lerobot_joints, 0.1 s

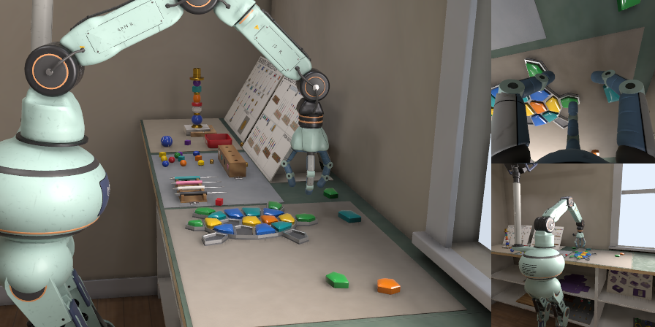R joints 8 50 78 1 47 33, 585 -81 872, -1 0 -100, 75 -66 -1, 64, tips 0 -40 146, 34 20 146, -35 20 146. Torso joints 308. Base. Camera 97 -1632 1362, 20 94 -26, 98 -20 2
{"j1.pos": 7.7, "j2.pos": 50.3, "j3.pos": 78.3, "j4.pos": 0.9, "j5.pos": 46.6, "j6.pos": 33.1, "grip.pos": 45, "thumb_x.pos": 0.0, "thumb_y.pos": -40.4, "thumb_z.pos": 146.2, "index_x.pos": 34.4, "index_y.pos": 19.8, "index_z.pos": 146.0, "middle_x.pos": -34.7, "middle_y.pos": 20.0, "middle_z.pos": 146.2, "t1.pos": 307.9, "forward.pos": 0.0, "left.pos": 0.0, "turn_left.pos": 0.0}

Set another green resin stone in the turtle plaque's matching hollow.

{"j1.pos": 3.4, "j2.pos": 55.6, "j3.pos": 66.8, "j4.pos": 0.6, "j5.pos": 52.8, "j6.pos": 29.7, "grip.pos": 46, "thumb_x.pos": 0.0, "thumb_y.pos": -41.3, "thumb_z.pos": 146.2, "index_x.pos": 35.1, "index_y.pos": 20.0, "index_z.pos": 145.9, "middle_x.pos": -35.4, "middle_y.pos": 20.3, "middle_z.pos": 146.1, "t1.pos": 307.9, "forward.pos": 0.0, "left.pos": 0.1, "turn_left.pos": 0.0}
